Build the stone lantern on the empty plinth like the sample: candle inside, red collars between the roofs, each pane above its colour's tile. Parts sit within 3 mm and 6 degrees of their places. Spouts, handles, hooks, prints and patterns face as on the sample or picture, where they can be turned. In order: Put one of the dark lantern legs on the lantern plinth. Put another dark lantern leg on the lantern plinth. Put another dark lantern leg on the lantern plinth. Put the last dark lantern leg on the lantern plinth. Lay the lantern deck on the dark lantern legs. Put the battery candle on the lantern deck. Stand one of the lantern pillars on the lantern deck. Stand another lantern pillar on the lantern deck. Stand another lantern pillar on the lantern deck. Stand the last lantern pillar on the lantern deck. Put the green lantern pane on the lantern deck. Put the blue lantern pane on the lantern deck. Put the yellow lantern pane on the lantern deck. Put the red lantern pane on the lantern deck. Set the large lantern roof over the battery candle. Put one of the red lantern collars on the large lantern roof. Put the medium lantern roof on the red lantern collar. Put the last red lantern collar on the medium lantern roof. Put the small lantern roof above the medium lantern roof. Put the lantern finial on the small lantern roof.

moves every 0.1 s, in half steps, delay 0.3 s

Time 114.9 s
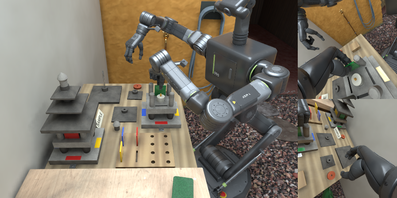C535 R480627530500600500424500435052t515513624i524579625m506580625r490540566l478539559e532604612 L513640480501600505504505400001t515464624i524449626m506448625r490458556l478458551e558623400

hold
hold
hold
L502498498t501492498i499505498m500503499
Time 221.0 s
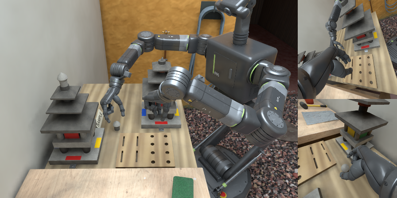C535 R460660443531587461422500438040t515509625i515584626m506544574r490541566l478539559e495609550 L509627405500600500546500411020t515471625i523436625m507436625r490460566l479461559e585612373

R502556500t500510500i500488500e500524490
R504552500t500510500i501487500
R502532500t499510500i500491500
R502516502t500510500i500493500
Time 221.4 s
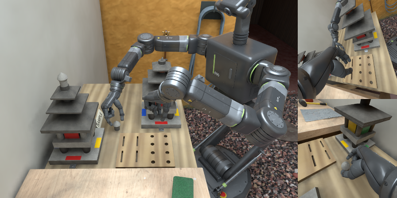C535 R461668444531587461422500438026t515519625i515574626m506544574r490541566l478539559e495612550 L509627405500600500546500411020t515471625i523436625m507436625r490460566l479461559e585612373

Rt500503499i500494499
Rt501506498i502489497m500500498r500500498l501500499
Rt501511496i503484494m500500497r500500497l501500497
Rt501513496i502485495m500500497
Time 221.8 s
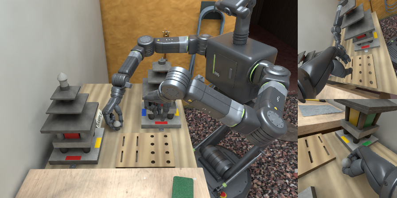C535 R461674443531587461422500438012t515528625i515565626m506544574r490541566l478539559e495615549 L509627405500600500546500411020t515471625i523436625m507436625r490460566l479461559e585612373

Rt501516496i502486496m500500497r500500497
Rm500500497r500500497l501500498
Ri502486496m500500497l501501498
Rt501510498i501490497m500500497r500500497l500501498
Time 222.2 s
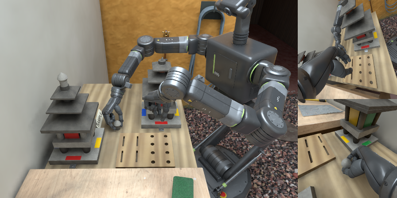C535 R461674443531587461422500438011t515527624i516561625m506544571r490541563l479539557e495615549 L509627405500600500546500411020t515471625i523436625m507436625r490460566l479461559e585612373

Rt500506499i500493498m500500497l500500498
Rm500500497r500501497l500500498
Rl500501498
R502494500t501507498l500501499
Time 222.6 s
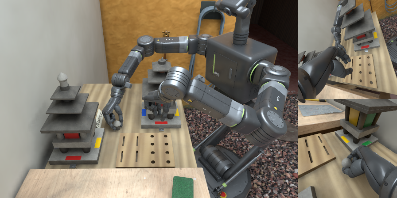C535 R461674443531587461422500438011t515527624i516562626m506544567r490541560l479540554e495615549 L509627405500600500546500411020t515471625i523436625m507436625r490460566l479461559e585612373

R502488500
R506472502
R508454504500502500500
R514426506
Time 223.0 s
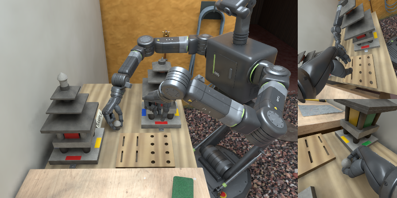C535 R461674443531587461422500438012t515526624i515562626m506544565r490541558l479541552e495615549 L509627405500600500546500411020t515471625i523436625m507436625r490460566l479461559e585612373

R520406508500504500500e502446518
R524388510e506436522
R528386512500504500500e508440522
R532386514500504500500t500508498r499501500e510446522
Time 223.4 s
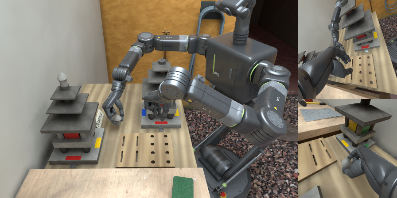C535 R462663444531587461421500439012t515526624i515562626m506544565r490541558l479541552e495611551 L509627405500600500546500411020t515471625i523436625m507436625r490460566l479461559e585612373

R536390516500504500500i501492498e512448522
R538386516500504500500t500510498i501491497m500500499e514446520
R540390518t501511498i502489497m500501499r500501499l500501499e516450518
R544392522500502500500m500501498e518450520
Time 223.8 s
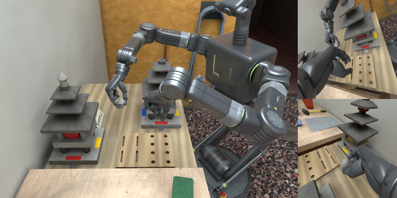C535 R468641446529587460419500441012t515526624i515562626m506544565r490542558l479541552e496598556 L509627405500600500546500411020t515471625i523436625m507436625r490460566l479461559e585612373

R548394524500504500500t502513497i502488496e520452522
R554396526r500500499e522452520
R558404526502504498500t501511498i501490497e522458520
R564404530t501512497i501489497e526456522
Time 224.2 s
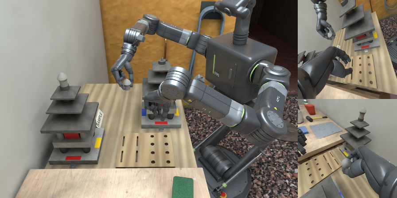C535 R476619450528587459417499444012t515527624i516562626m506545563r490543557l478542551e500588561 L509627405500600500546500411020t515471625i523436625m507436625r490460566l479461559e585612373

R570410534500504500500t501511497i501490497
R578422538t501512497i502488497
R586432542500502500500t501513497i502487496
R592456547500502500500t501515496i503485495e530476538
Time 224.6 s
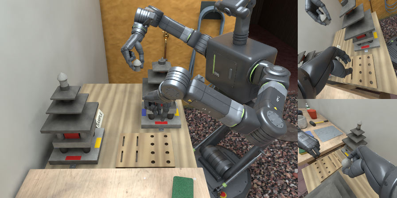C535 R487600456527587458416500446012t515527624i515562626m506545563r490543556l478542551e505578566 L509627405500600500546500411020t515471625i523436625m507436625r490460566l479461559e585612373

R588478545500504500500e528482540
R568500536e520492532
R546512524
R524518512502500498500
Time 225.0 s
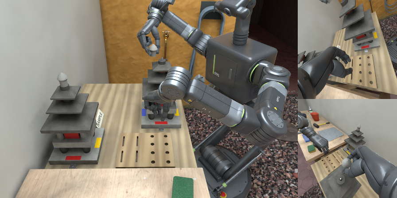C535 R504589464525587457414499448011t515527624i516562626m506545563r490543556l478542551e511572573 L509627405500600500546500411020t515471625i523436625m507436625r490460566l479461559e585612373

R508512504t501510498i501490497r500501499
R502504500t501506499i500494498
Rm500500501r500500501
Rt501507498m500499502l500499501
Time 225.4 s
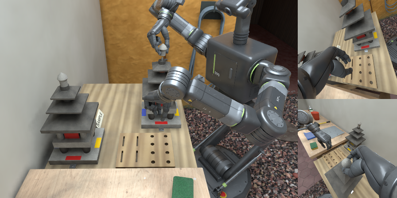C535 R513591469525587457414500449011t515527624i516562626m506545563r490543556l478542551e514571578 L509627405500600500546500411020t515471625i523436625m507436625r490460566l479461559e585612373

hold
hold
R502500498
R500504496502500500500
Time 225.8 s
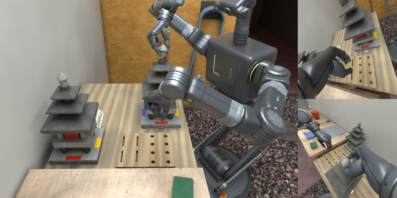C535 R513591469525587457414500449012t516527624i516562626m506545564r490543557l478541552e513572578 L509627405500600500546500411020t515471625i523436625m507436625r490460566l479461559e585612373

R502514496
R502520500
R502522502
R502516502
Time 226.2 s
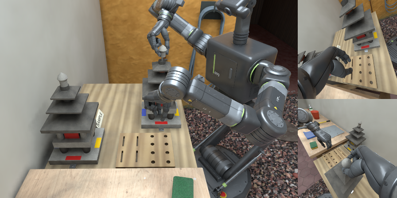C535 R512592468525587458414500449012t516527624i516562626m506544565r490543557l478541552e513571578 L509627405500600500546500411020t515471625i523436625m507436625r490460566l479461559e585612373

hold
hold
hold
Rt500505499i501494499r500500501
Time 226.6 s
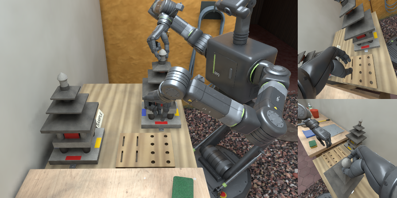C535 R512596468525587458414500449012t516527624i516562626m506544565r490543557l478541552e512573578 L509627405500600500546500411020t515471625i523436625m507436625r490460566l479461559e585612373

R502496502t500502500i500498500r500500501
Rt500499500i500501500r500500499
R502496500t500499500r500500499
Rt500498500i500502500
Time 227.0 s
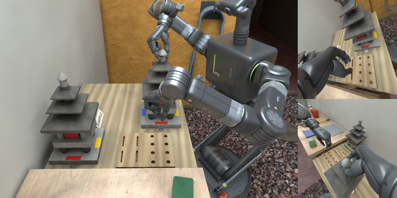C535 R512596468525587458414501449012t516527624i516563626m506544565r490543558l478541552e512573578 L509627405500600500546500411020t515471625i523436625m507436625r490460566l479461559e585612373

Rt500498500i500502500
Rt500494500i500507500m500500501r500500501l500500501
R502496502t500489500i500513500m500501503r500498503
R502494502t500491500m500500504r500497504l501498505
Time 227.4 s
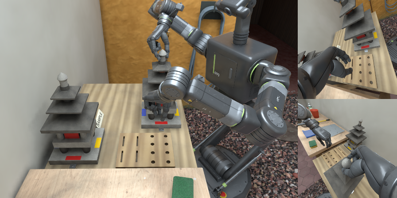C535 R512596468525587458414501449015t515525624i516565626m506544565r490543557l478541552e512573578 L509627405500600500546500411020t515471625i523436625m507436625r490460566l479461559e585612373

R502486502t500496500m500499507r500498506
R502474500m500499506l500500503
R502460502m500500505r500501503l500500503
R502452516r500500502
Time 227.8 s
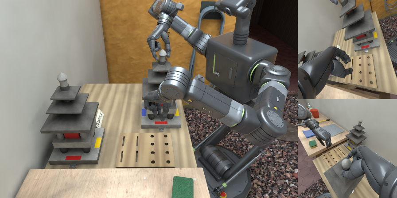C535 R512596468525587458414501449030t515515624i516577626m506544568r490540560l478540555e513573578 L509627405500600500546500411020t515471625i523436625m507436625r490460566l479461559e585612373

R500450534m500500501r500500502e516494522
R496456562l501500501e522508544
R492462586e524526562
R489476606e526544574
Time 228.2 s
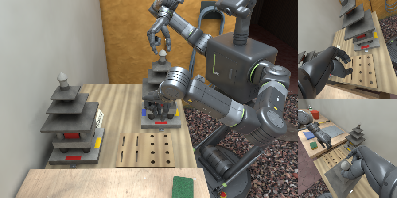C535 R512588470525587458414501449030t515516624i516578626m506544574r490540565l478539559e513571577 L509627405500600500546500411020t515471625i523436625m507436625r490460566l479461559e585612373

R489492608e530552578
R489508610
R489520606
R489530598
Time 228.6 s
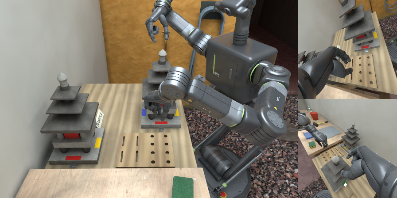C535 R510582487525587458414500449030t515516624i516578626m506544574r490540566l479539559e518575589 L509627405500600500546500411020t515471625i523436625m507436625r490460566l479461559e585612373

R492534584
R496530564
R498520540
R500510520
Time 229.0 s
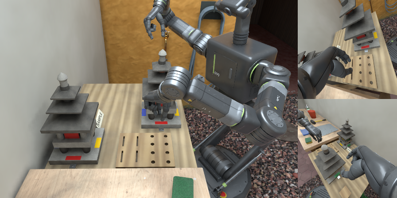C535 R508587508525587457414500449030t515516624i516578626m506544574r490540566l479539559e525589603 L509627405500600500546500411020t515471625i523436625m507436625r490460566l479461559e585612373

hold
hold
hold
hold
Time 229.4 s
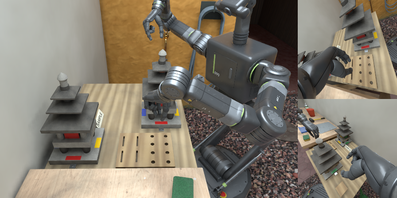C535 R507591516525587458414500449030t515516624i516578626m506544574r490540566l479539559e530597609 L509627405500600500546500411020t515471625i523436625m507436625r490460566l479461559e585612373

hold
R504498498
hold
hold
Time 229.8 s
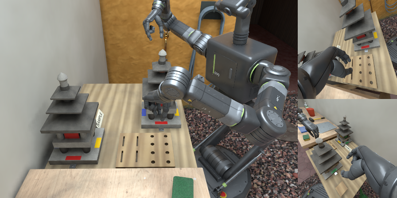C535 R507591516525587458414501449030t515516624i516578626m506544574r490540566l479539559e530597609 L508627405500600500546500411020t515471625i523436625m507436625r490460566l479461559e585612373

hold
hold
hold
hold
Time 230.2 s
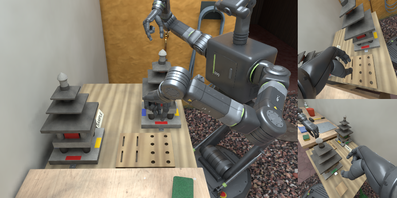C535 R507591515525587458414501449030t515516624i516578626m506544574r490540566l479539559e530597609 L508627405500600500546500411020t515471625i523436625m507436625r490460566l479461559e585612373

done
